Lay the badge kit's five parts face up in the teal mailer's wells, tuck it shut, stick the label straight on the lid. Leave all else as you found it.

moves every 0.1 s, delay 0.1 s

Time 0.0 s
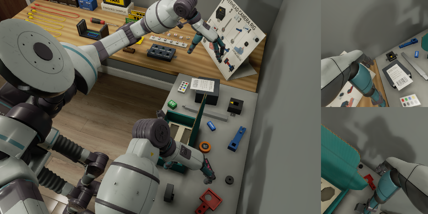C551 R520707349499600500596501473119t521486652i530630654m506630655e446677254 L552699496500600499404500528119t521513652i530370654m506370654e455714557

hold
R500498500 L500498500
R500494500e502507502 L500494500e497491503
R500489500e503509504 L500489500e495483504
R499485500e503504505 L499484500e495478504
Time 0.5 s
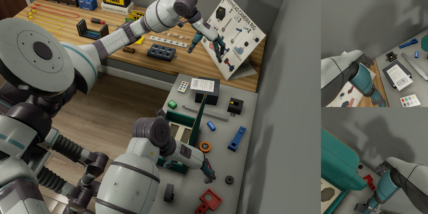C551 R520704349499600500596501473119t521486652i530630654m506630655e447679255 L552697496500600499404500528119t521513652i530370654m506370654e454710558

R499481500e502499505 L499480500e495475504
R500477500e502495506 L500477500e495471504
R500473500e502491506 L500473500e495467505
R500473500e502489506 L500473500500500499500e496468504
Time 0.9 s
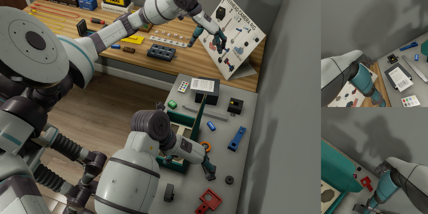C551 R520694349499600500596501473119t521486652i530630654m506630655e448677257 L552687496500600499404500528119t521513652i530370654m506370654e453697559

R500474500e502487505 L500474500e496471503
R500477500e501487504 L500477500e497474502
R500480500500500499500e499487503 L500479500e497477502
R500480500e500487503 L500480500e498477501
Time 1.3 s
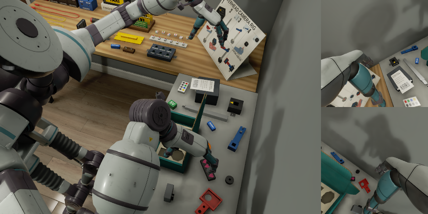C551 R520683349500600500596500473119t521486652i530630654m506630655e448672259 L552676496501600500404501528119t521513652i530370654m506370654e451685561

R500482500e500487504 L500482500e498479501
R500482500e499487504 L500481500e498480501
R500479500e499485504 L500480500e498478501
R500477500e500484504 L500477500e497475501
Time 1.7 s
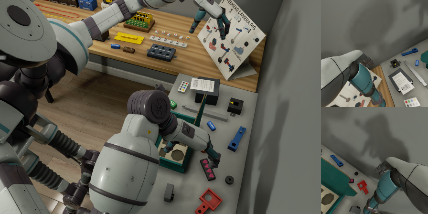C551 R520675349500600500596500473119t521486652i530630654m506630655e448666261 L552668496501600500404501528119t521513652i530370654m506370654e451675561

R500479500e499484504 L500478501e497476501
R500479500e498483504 L500478500e497477501
R500478500e498482504 L500478500e497477501
R500477500e498483504 L500477500e497476501
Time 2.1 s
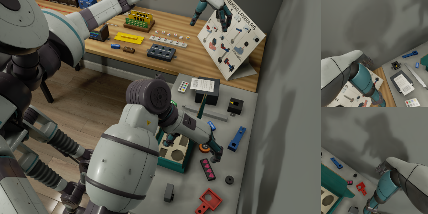C551 R520665349500600500596500473119t521486652i530630654m506630655e447658262 L552658496501600499404501528119t521513652i530370654m506370654e450665561

R499479500e497484504 L500479500e497478501
R499480500499500499500e496483504 L500479500499500499500e497479500
R500480500e496483504 L499479501e497479500
R500481500e495484505 L499482501500500500500e497480500
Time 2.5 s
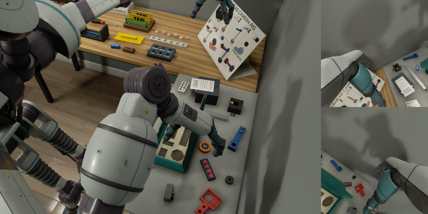C551 R520656349501600499596499473119t521486652i530630654m506630655e445651264 L552648496501600499404502528119t521513652i530370654m506370654e448655562

R500481500e494485506 L500481500e498479499
R500481500e493485506 L501480500e498478498
R500484500500500501500e492486507 L501483500e497480498
R500490499e489489506 L500490500500500501500e496483498
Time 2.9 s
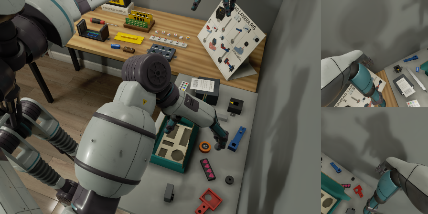C551 R520648349500600499596500473119t521486652i530630654m506630655e443645267 L552640496501600499404501528119t521513652i530370654m506370654e448646561

Re492497506 L501496500e497488499
R501502500500500501500 L501502500e499495499
R501505500e502509504 L501504499501500501500e501501500
R502498500
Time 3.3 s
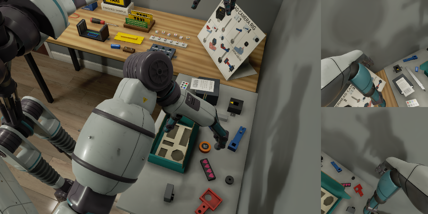C551 R520648349498600500596502473119t521486652i530630654m506630655e440645269 L552641496499600499404499528119t521513652i530370654m506370654e447643561

hold
hold
hold
Re497489495
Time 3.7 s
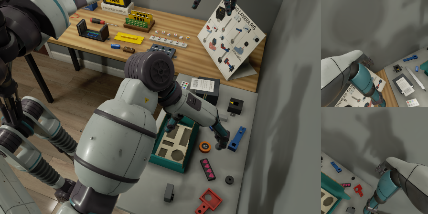C551 R520648349499600500596501473119t521486652i530630654m506630655e441646269 L552640496499600500404499528119t521513652i530370654m506370654e447643560

Re495477490
Re493471487
Re492471488 L500500500
Re492470489
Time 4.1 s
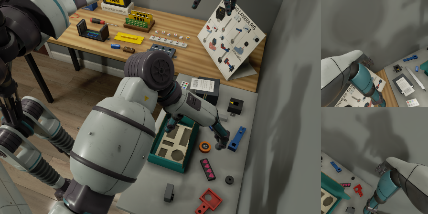C551 R520648349499600499596501473119t521486652i530630654m506630655e438635265 L552640496499600500404499528119t521513652i530370654m506370654e447643560

Re492469490
R500499501e493471491
Re493470493
Re493471494
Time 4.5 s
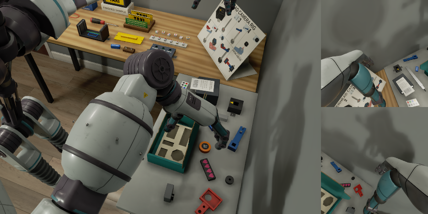C551 R520648349499600499596501473119t521486652i530630654m506630655e436622261 L552640496499600500404499528119t521513652i530370654m506370654e447643560

Re494477495
hold
hold
hold
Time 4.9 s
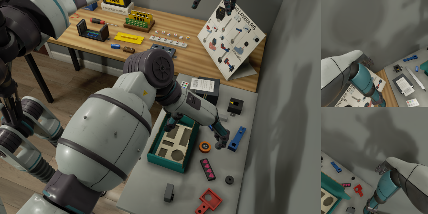C551 R520648349499600500596501473119t521486652i530630654m506630655e434616260 L552640496499600500404500528119t521513652i530370654m506370654e447643560

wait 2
Li499500500m500503500
Li497500500m500524497
Li494500500m501558479
Li493500499m502569450
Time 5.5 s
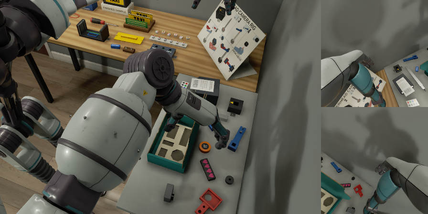C551 R520648349499600500596501473119t521486652i530630654m506630655e434616260 L552640496499600500404500528116t521514652i528371654m506384653e447643560

Lm502549445
Lm502520460
hold
Lm501501494
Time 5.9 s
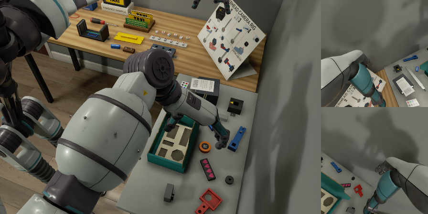C551 R520648349499600500596501473119t521486652i530630654m506630655e434616260 L552640496499600500404500528083t521514652i522374654m508445596e447643560

Lm500500498
Ri499500500m500497500
Ri497500500m500476497
Ri494500500m501442479
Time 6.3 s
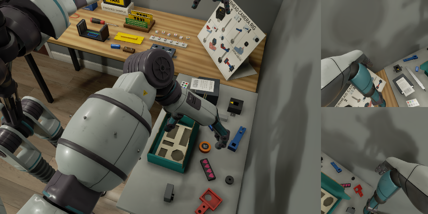C551 R520648349499600500596501473119t521486652i529630654m506624654e434616260 L552640496499600500404500528083t521514652i522375654m508446593e447643560

Ri493500499m502431450
Rm502451445
Rm502480460
hold
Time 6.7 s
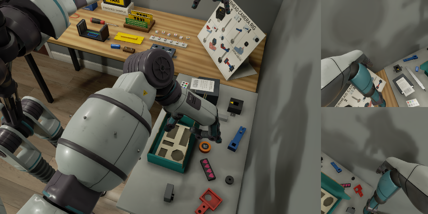C551 R520648349499600500596501473084t521486652i522626654m508555599e434616260 L552640496499600500404500528083t521514652i522375654m508446593e447643560

Rm501499494
Ri499499500m500500498 Lt500499500i499501500
R503508501502499500500t500504501i499496500 L498508499500504499500t500496501i499505500
R508519504505497500500t500507501i499493500 L495518497500510498500t500493501i500507500
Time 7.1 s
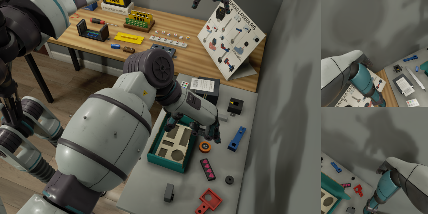C551 R521649349499600501596501473080t521487652i521621655m509555593e434617260 L552641496500600500405500530079t522512652i521379655m508446593e446643561

R513532506507494500500t500510501i500493499 L493528496501515498500t500491501i500507499
R518541508509492499500t500511501i500493499e494529496 L492532496501517498500t500489501i500506499
R520548509511491499500t500511500i500493499e493532497 L492534496501518498500t500494500i500500499
R521550509511491499500t500511500i500492500e493534498 L492535496501518498500t500495500i500501500
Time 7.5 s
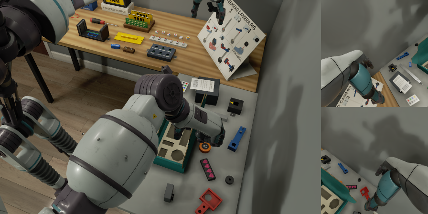C551 R528665353498599513599504484063t522500654i521612655m508555593e432629259 L548654494504600501415503552064t522501653i521386655m508446593e439648564

R521550508511491499500t500511500i500490500e494535500 L492534496501518498500t500496500
R521550509511491499500t500511500i500489500e495534502 L491535496501518498500t500496501i500505501m500500499
R520550509512491499500t500511500i500489500e496534504 L491534497501518498500t499500500i499500500m500500499
R519550510512491499500t500510500i501489500e497534506 L491534497501518498500t500499500i500501500
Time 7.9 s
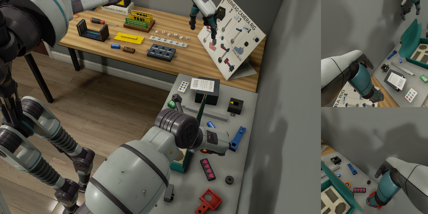C551 R536686358495596528600505498043t522513653i521599655m508555593e431643260 L545669493508600501432505573060t522497654i521389655m508446593e434660562

R517552511512491499500t500510500i500495500e498534508 L492534496501518498500t500492500i501506500m500500498
R516551511511491499500t500509500i500495500 L492534496501518498500t500484500i501515500m500501496
R514552511511491499500t500503499i500494499m500500499 L492534497501518498500t500501500i500498500m500500499
R513553512512491499500t500498500i500499500 L491535497502518498500m500500502
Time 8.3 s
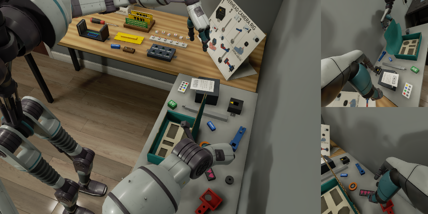C551 R543707363491590542599504513029t522524653i522592655m508555593e431657265 L541684491512599500454506589045t522487654i522397655m508446590e430669559

R512553512512492499500t500499500i500499500 L491535497502519498500
R511551512511492499500t500504500i500497500e503534520 L492534497501519498500
R508543510509493499500t501516498i502485498m500500497e503529519 L492534497501518498500
R506532508507495499500t500502500i500500501m500500501e502524516 L492534497501518498500
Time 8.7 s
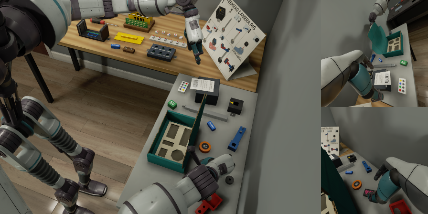C551 R547728368485583554597501525024t522527653i522587654m508554592e433671273 L538699490516599498481505598060t522497654i521387655m508446593e429675557

R503518504504497499500t500499500i500503500 L491534497501518498500
Ri499508501 L491534497502518498500
R500500500 L491534497502518497500
L491534497501518497500
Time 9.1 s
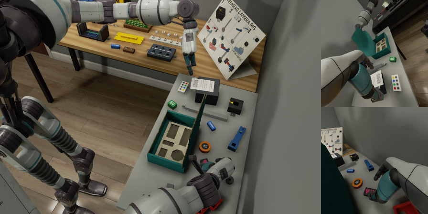C551 R548732369484581557596499528026t522526653i522590655m508554593e433675276 L534713488519598495508504600060t521497654i521387655m508446593e428680554

L491535497501518498500
L492534497502518498500
L493530498502516498500
L494525498501513499500
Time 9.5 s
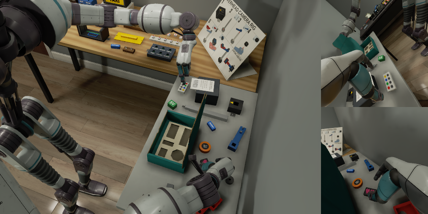C551 R548733370484581557596499528026t522526653i522590655m508554593e433675276 L530728487521597491534501594060t521497654i521387655m508446593e429684552

L496515498501508499500
L498506499
hold
hold
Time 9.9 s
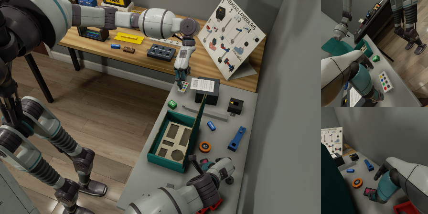C551 R548733370484581557596499528026t522526653i522590655m508554593e433675276 L529732486522597490541500591060t521497654i521387655m508446593e429685551

L499510501500500501500
L498520502
L498526502500500501500
L499526502
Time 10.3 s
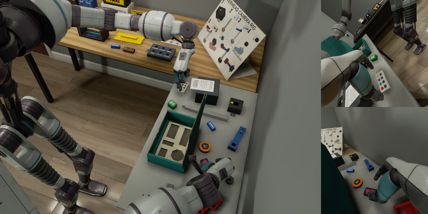C551 R548733370484581557596499528026t522526653i522590655m508554593e433675276 L529739487520597490541501591060t521497654i521387655m508446593e428687550

L499521500t500497500i500503500
L500514500
L500506500
L500502500t500497500i500503500
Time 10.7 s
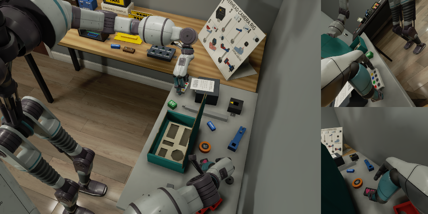C551 R548733370484581557596499528026t522526653i522590655m508554593e433675276 L529746487520597490541501591056t522495654i522390655m508446593e428690548

Lt500497500i500503500
Lt500497500i500503500
Lt500497500i500503500
Lt500497500i500503500
Lt500497500i500503500
Lt500497500i500503500
Lt500501500i500503500
Lt500498500i500502500
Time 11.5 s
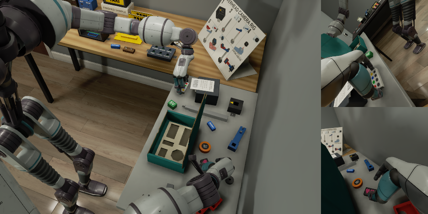C551 R548733370484581557596499528026t522526653i522590655m508554593e433675276 L529746487520597490541500591049t522490654i522396655m508446593e428690548

Lt500494500i501505500m500500497
Lt500490500i501507500m500501496
hold
Lt500491499i500509499m500500496
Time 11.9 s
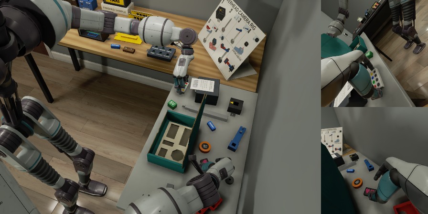C551 R548733370484581557596499528026t522526653i522590655m508554593e433675276 L529746487520597490541500591046t522488654i522396655m508446589e428690548

Lm500500496
L500499500m500500496
L500493499i501509500m500500496
L499486497501500500500
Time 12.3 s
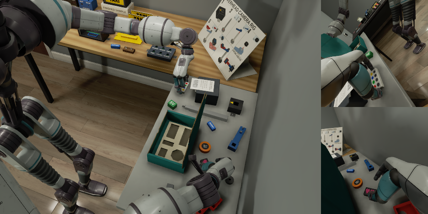C551 R548733370484581557596499528026t522526653i522590655m508554593e433675276 L529745487520597490541501591046t521489653i521397654m508446584e428689548

L496479489502500501500t501491500m500500496
L493475479502499503500
L490471468502499503500m500499497
L488470460503499504500
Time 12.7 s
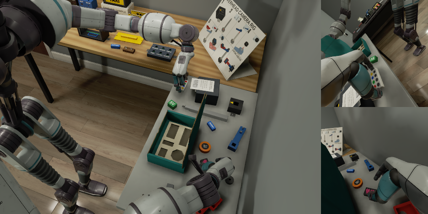C551 R548733370484581557596499528026t522526653i522590655m508554593e433675276 L526734479518598494540499592047t522489653i522397655m509446580e430687549

L486474454503498504500
L485481451503498504500t500491500m500499499
L485489449503499504500
L487493447503499504500e521517474
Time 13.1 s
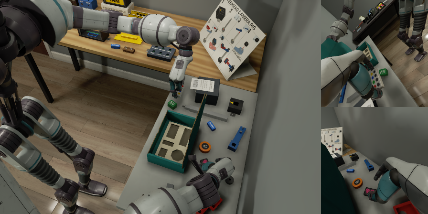C551 R548733370484581557596499528026t522526653i522590655m508554593e433675276 L519725458512599500538495592047t522489653i522397655m508444579e438689544

L488496446503499504500e522520470
L489497446503499504500
L491499446503498504500
L494502446502498504500
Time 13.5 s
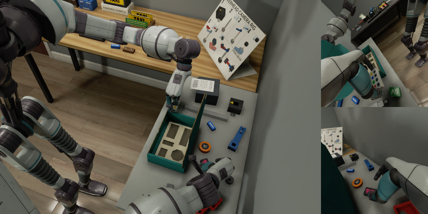C551 R548733370484581557596499528026t522526653i522590655m508554593e433675276 L514724435506600506536492593047t522489653i522397655m508444579e448697530

L497511450502499504500
L499519456503499504500
L501522469502499503500
L502519481501499501500
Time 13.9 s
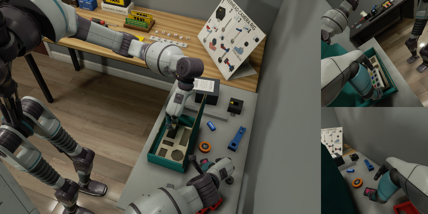C551 R548733369484581557596499528026t522526653i522590655m508554593e433675276 L513731416500599510536490593047t522489653i522397655m508444579e456703515

L502511493
L500503499
L500501501
hold
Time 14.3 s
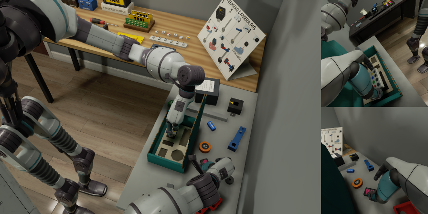C551 R548732370484581557596499528026t522526653i522590655m508554593e433675276 L513734414500599511535490593047t522489653i522397655m508444579e456704513

hold
hold
L499505501500501501500
L498510502500501502500
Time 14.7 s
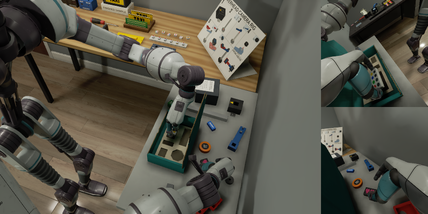C551 R548733369484581557596499528026t522526653i522590655m508554593e433675276 L513734414500599511536490593047t522489653i522397655m508444579e456704513

L499511502
L500509501
L500508500
L499506500
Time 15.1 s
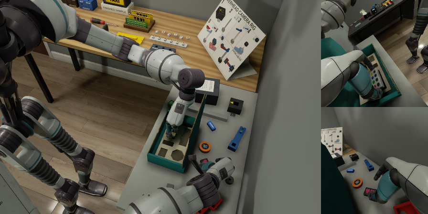C551 R548733370484581557596499528026t522526653i522590655m508554593e433675276 L513739415499599511536491593047t522489653i522397655m508444579e455705513

L500504500
L500502499
L500501498
L501501497
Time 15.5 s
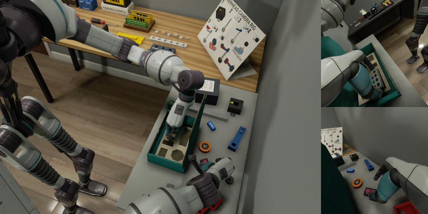C551 R548733370484581557596499528026t522526653i522590655m508554593e433675276 L513740415499599511536491593047t522489653i522397655m508444579e454706513

hold
Lt500493500i500507500
Lt500498500i500502500
Lt500501500i500499500
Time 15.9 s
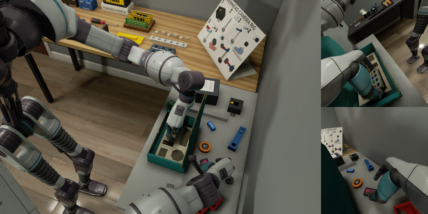C551 R548733370484581557596499528026t522526653i522590655m508554593e433675276 L513740414499599511536491593048t522489653i521397655m508444579e455706512

hold
Lt500501500i500499500
Lt500501500i500499500
Lt500503500i500497500
